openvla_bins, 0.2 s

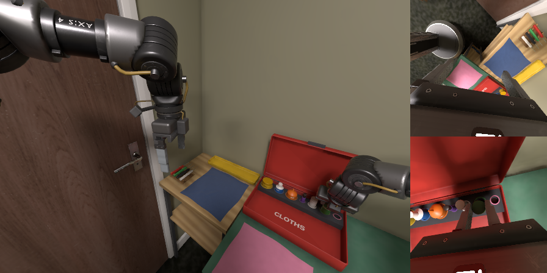R 501 273 617, 36 53 77, 78 28 -56, 29. L -90 54 446, 0 89 45, 22 -44 87, 110. Base. Camera 612, 0 -89 -45

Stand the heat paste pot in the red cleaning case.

131 127 131 128 128 128 58 128 128 128 128 128 128 255 128 128 128
